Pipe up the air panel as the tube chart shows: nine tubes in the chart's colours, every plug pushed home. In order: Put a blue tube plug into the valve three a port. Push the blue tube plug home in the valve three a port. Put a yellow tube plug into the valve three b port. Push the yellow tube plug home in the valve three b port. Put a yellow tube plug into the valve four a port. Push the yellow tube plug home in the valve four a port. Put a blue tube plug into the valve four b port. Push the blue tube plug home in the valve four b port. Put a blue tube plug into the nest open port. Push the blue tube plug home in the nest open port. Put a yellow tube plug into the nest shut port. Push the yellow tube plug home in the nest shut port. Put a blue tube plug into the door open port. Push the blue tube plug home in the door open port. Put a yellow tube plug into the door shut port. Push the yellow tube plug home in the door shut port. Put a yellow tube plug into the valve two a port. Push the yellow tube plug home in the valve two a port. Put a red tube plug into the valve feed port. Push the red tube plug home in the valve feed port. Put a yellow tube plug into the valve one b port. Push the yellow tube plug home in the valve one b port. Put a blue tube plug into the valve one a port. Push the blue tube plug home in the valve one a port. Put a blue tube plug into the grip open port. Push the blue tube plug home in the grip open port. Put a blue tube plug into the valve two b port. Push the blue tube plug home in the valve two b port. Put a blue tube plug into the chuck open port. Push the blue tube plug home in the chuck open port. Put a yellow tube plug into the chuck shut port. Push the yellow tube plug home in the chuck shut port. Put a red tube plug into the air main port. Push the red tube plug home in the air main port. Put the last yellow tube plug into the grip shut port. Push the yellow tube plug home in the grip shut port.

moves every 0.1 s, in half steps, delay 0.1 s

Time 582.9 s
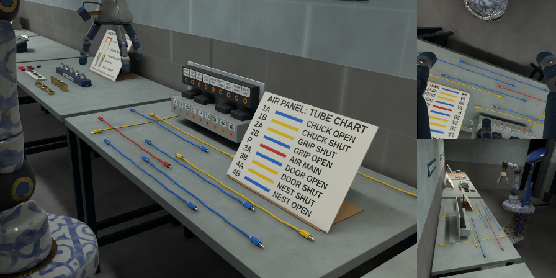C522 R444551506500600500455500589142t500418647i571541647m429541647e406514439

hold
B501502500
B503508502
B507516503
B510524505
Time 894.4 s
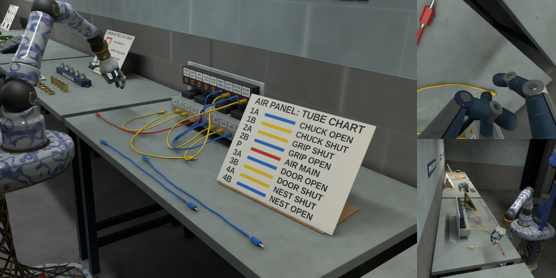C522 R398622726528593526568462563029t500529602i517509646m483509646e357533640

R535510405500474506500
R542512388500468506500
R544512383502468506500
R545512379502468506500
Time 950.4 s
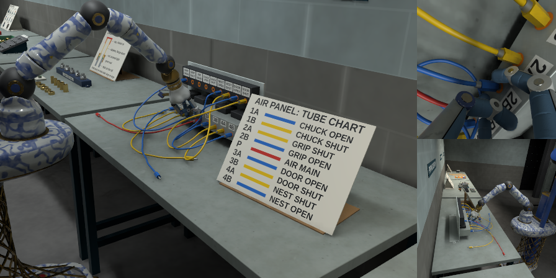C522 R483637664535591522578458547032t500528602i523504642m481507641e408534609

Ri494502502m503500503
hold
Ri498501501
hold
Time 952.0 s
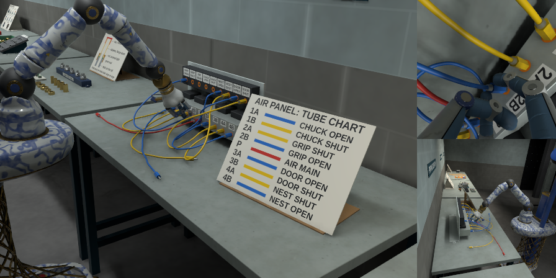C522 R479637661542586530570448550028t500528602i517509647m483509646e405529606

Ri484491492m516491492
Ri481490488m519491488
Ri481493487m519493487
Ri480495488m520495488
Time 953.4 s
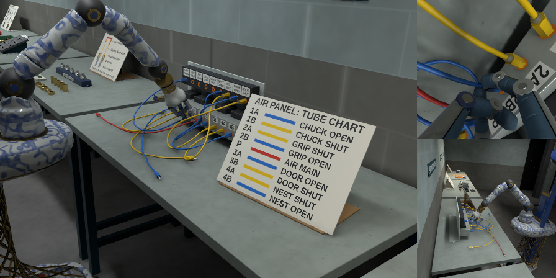C522 R481637663541586530570449550018t500528602i510493641m491494641e406531606

R523500517t500500499i483507494m518506494
R523500517i481507493m519506492
Rt500500501
hold
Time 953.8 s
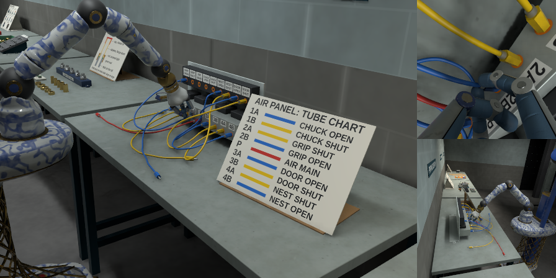C522 R483637664541586530570449550021t500528601i510490639m491491640e407533607

hold
R501504502
R492504494
R487504492
R489504491
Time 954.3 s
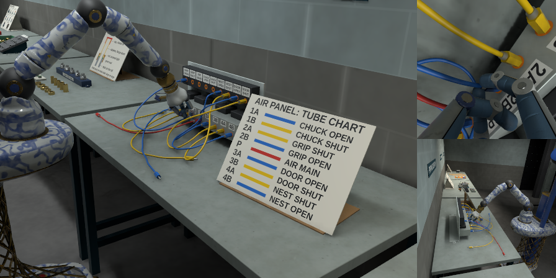C522 R482637663542586530570448550017t500528602i509495642m490496642e406531607

R492504494
hold
hold
Ri481497489m520496488
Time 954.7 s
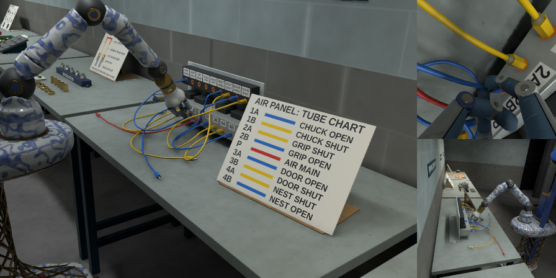C522 R481637662542586530570448550016t500528602i509501643m490501644e406530606

Ri500502498m501502497
Rt500500501i509505499m491505499
hold
Ri509504499m491504499
Ri506505502m494505502
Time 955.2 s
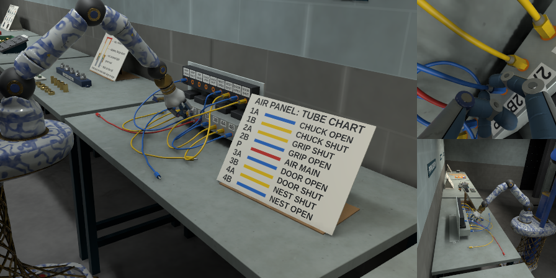C522 R480638662542586530570448550026t500528602i516505642m483505642e406531606

Rt500500498i501504503m499503503
Ri498503504m502502504
Rm504501503
hold
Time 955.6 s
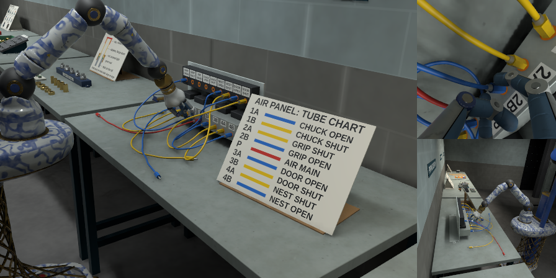C522 R480638662542586530570448550030t500528601i518510646m481509646e405530606

Rt500500501
hold
Rt500500502
Rt500500501
R500496500
R494484496
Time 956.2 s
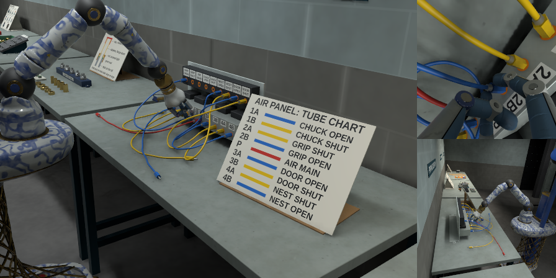C522 R480637662542586530570448550029t500528602i517509646m483509647e405530606

R486466490498500501500
R470438474494500508500
R457418460489500517500
R444414443483500525500
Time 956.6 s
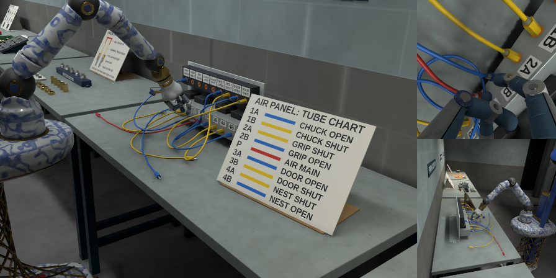C522 R476628659539588528571452551029t500528602i517509646m483509647e401526603

R436426431479504531500
R436446420485520529500
R438466413491538522500
R439486405495552517500
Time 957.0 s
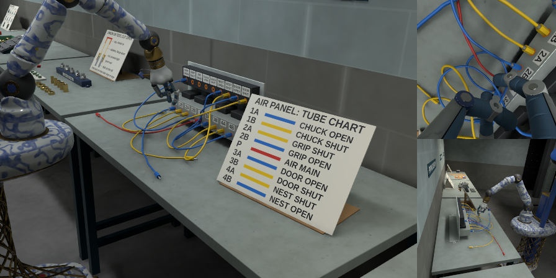C522 R463615643525596515583471548029t500528602i517509646m483510647e391516595

R441498398496560512500
R449508391496562508500
R459516387496564506500
R472524395495564504500
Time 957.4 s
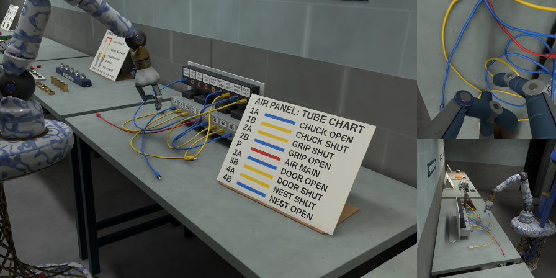C522 R451616619522597502597478505029t500528602i517509646m483510647e376508592

R488528409494564502500
R498532414493564498500e513506495
R506536413492562496500
R510538412493562492500
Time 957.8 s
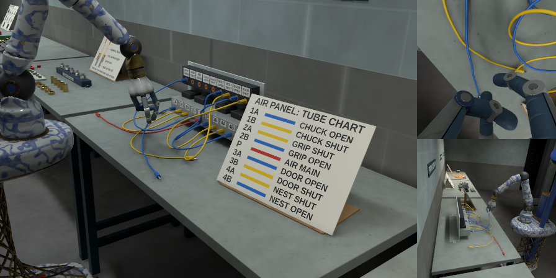C522 R450621602521597490592477468029t500528602i517509646m483510647e376508591

R512540418492562490500
R514538425492562488500
R516540429490560484500
R522548423480550479500
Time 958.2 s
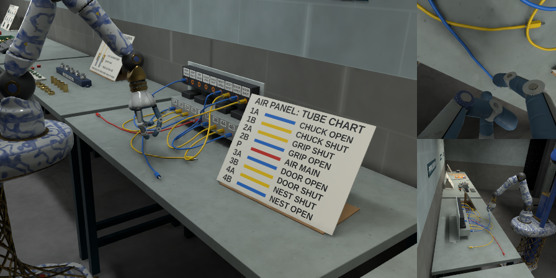C522 R453629585521595477567469433029t500528602i517509646m483510647e382511592

R527560414467540480500
R529560420463532479500
R530552434463526479500
R521536457471518483500e543566587
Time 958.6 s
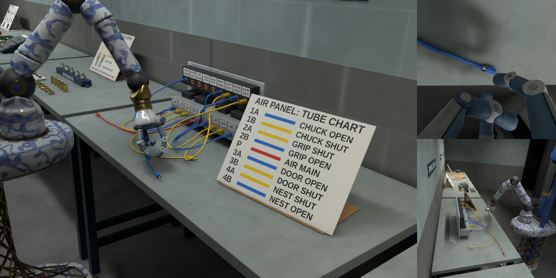C522 R459642566524583449538444426029t500528602i517509646m483510647e398524609

R515522476480510486500
R506510487
R502502495
hold
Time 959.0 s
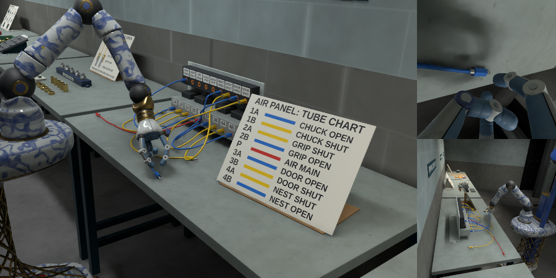C522 R461645563526577442531436430029t500528602i517509646m483510647e401531617

hold
R501510502515500507500
R500522500530500513500
R501526496538500517500
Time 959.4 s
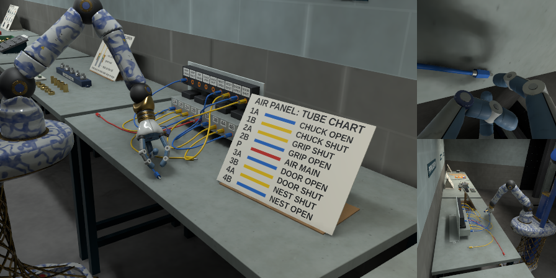C522 R461646563524581447533442426029t500528602i517509646m483510647e402530614

R502528499537498515500
R503522501527498510500
R502516499515500506500
R500508500
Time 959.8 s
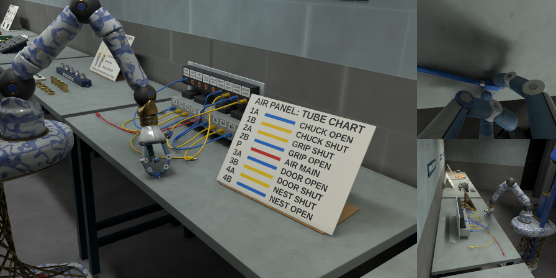C522 R461652563516592464538461416029t500528602i517509646m483510647e405527594

hold
hold
R500500500
Ri491495501m508495500
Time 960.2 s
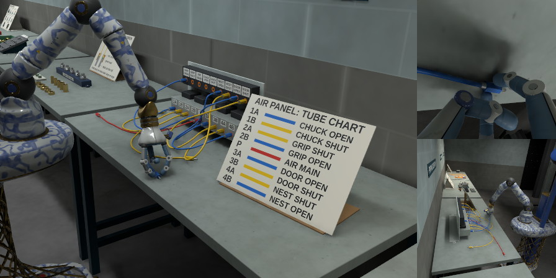C522 R461652563515593466538462416029t500528602i517509646m483510647e406528592

Ri484491492m517490491
Ri482490490m518489489
Ri482490488
Ri480494488
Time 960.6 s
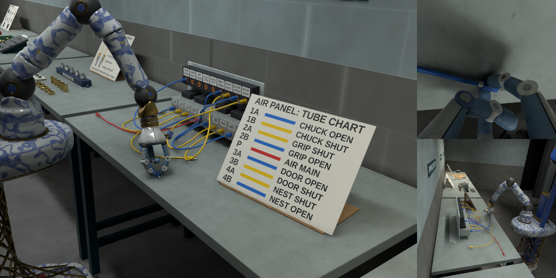C522 R461652563516593466538462416018t500528602i511502644m489501643e405528592

Ri479498487m514497493
Ri477500487
hold
Ri479499488m516498492
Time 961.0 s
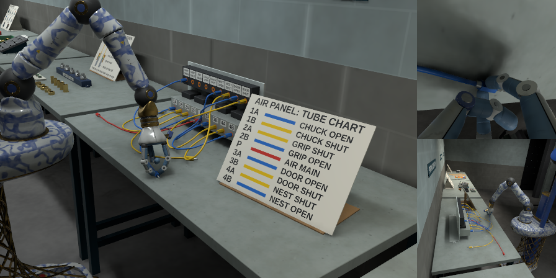C522 R461652563516593466538462416018t500528602i509502643m487501644e406528592

hold
hold
hold
R500486500
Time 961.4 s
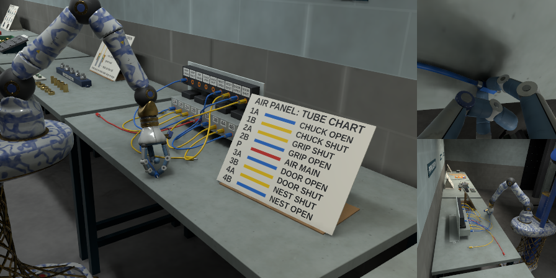C522 R461652563516593466538462416018t500528602i508504643m487500644e405528592

R499464503500498500500
R496436518500492500500
R490420537503480501500
R483418561504458505500
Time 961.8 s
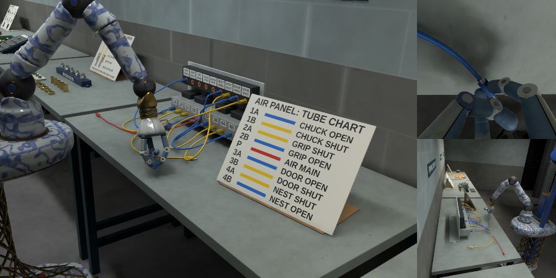C522 R460643566517593467542463417018t500528602i505507642m486498643e401523591

R478424577506438504500
R475426591503428503500
R473426600503428501500
R477426603503438501500
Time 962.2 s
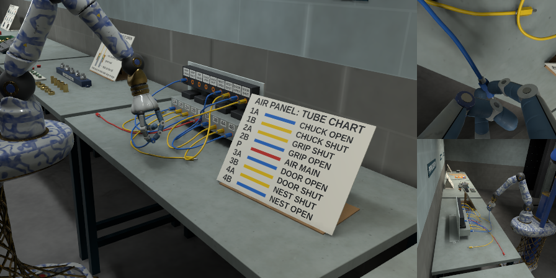C522 R456627583527594478574465442018t500528602i504508642m486497643e384512589

R478426603501448502500
R479426605501458502500
R482428608501464502500
R492434611503466501500
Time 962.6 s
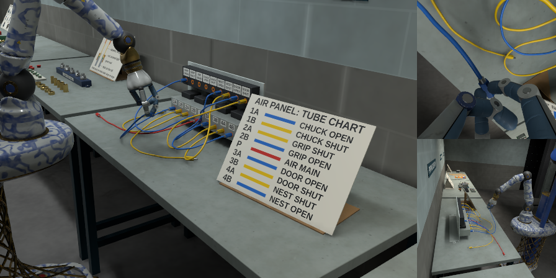C522 R450610607533594490590465474018t500528602i504508642m486497643e366506590

R503440613503462501500
R521448615501456502500
R537458614501452502500
R554472613501448502500e568520508
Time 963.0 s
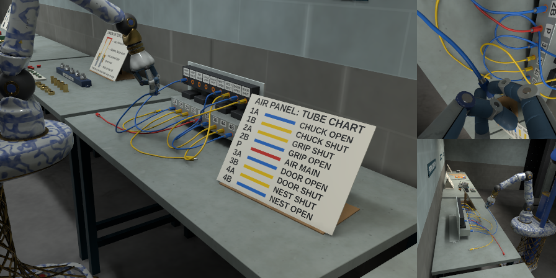C522 R452599628534594498594466498018t500528602i504508642m487497643e366506592

R565482609502446499500
R579490600501448502500
R588498594499450504500
R596510587499450504500
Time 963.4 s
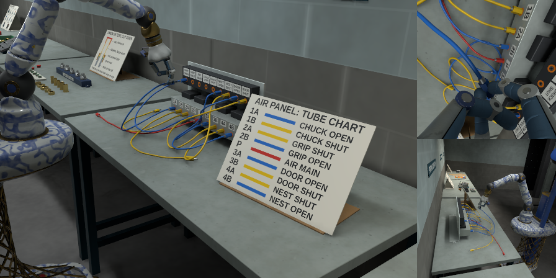C522 R466596650530595510589468533018t500528602i504508642m487497643e383512595

R599522578499452504500
R587540563501470502500
R568554549
R545546533
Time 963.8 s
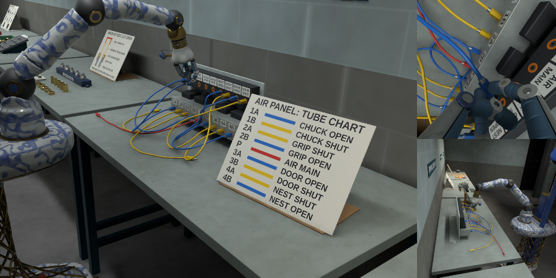C522 R485601665522596516578472556018t500528602i504508642m487497643e406530603

R528532520
R513516508
hold
hold
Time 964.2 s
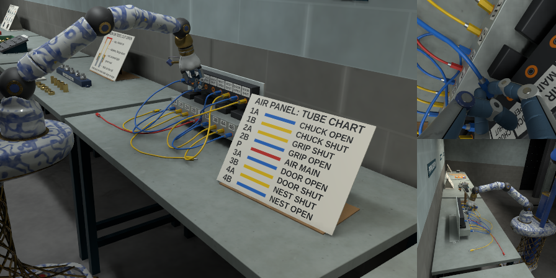C522 R490607669523596517578471556018t500528602i504508642m487497643e412539609

hold
hold
hold
hold
R497490492500508500500
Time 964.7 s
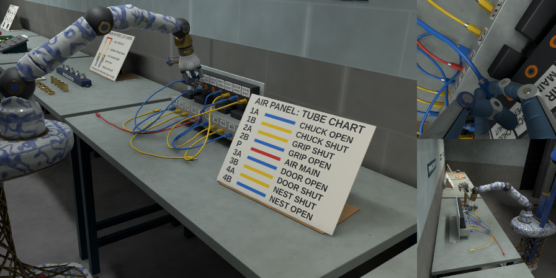C522 R490607669524596517578471555018t500528602i504508642m487497643e412538608

R492480484500522500500
R488464470500540500500
R489456457500556500500
R504460439500564500500e481476494
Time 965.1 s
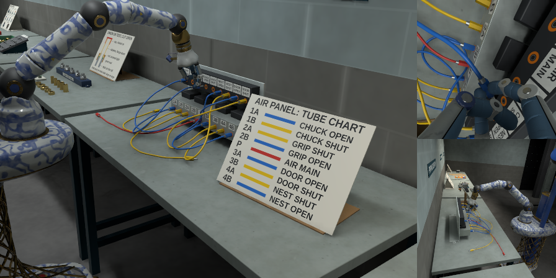C522 R488602665527596512587471539018t500528602i504508642m487497643e408534608

R522472429499566503500
R534484427498564501500
R532492440500552500500
R510498480498506501500
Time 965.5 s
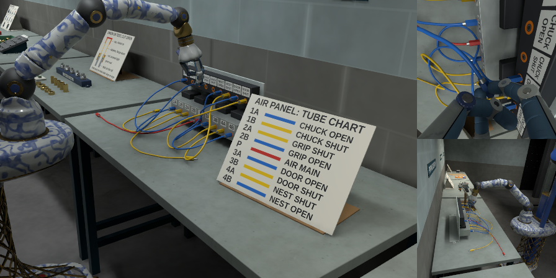C522 R493597650529596499596471495018t500528602i504508642m487497643e406532607

R486506522499458503500
R471510550499434503500
R467512556501428502500
R470512555502428499500
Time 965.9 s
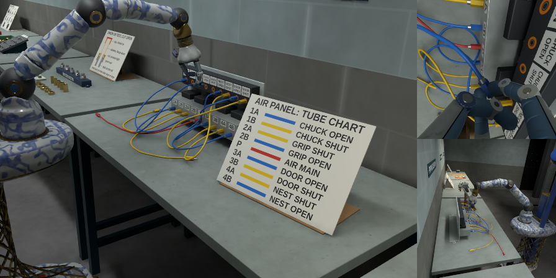C522 R489599657526596508592473529018t500528602i504508642m487497643e406531605

R479516550503434497500
R497528546501458497500
R514538542
R519534531
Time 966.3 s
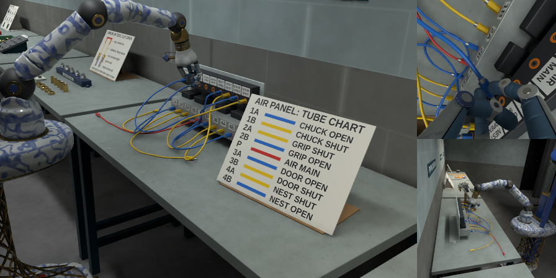C522 R488604666524596516578471556018t500528602i504508642m487497643e409535606

R515522518502500499500
R508508506
hold
R500500500
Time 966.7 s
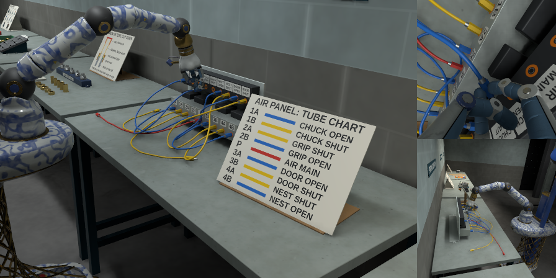C522 R490607669524596517578471556018t500528602i504508642m487497643e412538608

hold
hold
hold
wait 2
R499500515499500498500
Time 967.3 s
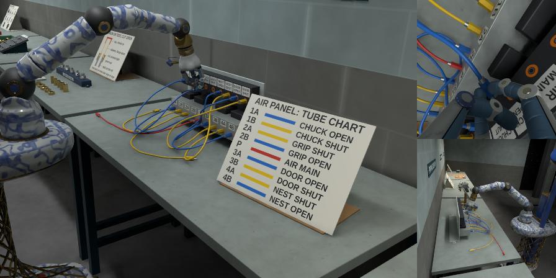C522 R490607669524596517578471556018t500528602i504508642m487497643e411538608

R500502530501500496500
R504504535501500496500
R505504528501500496500
R503502516
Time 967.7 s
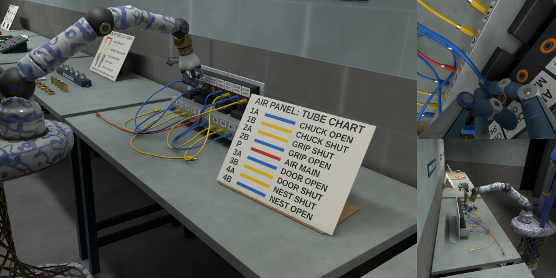C522 R490608674526595517577469556018t500528602i504508642m487497643e412541612

hold
R500500500
hold
hold
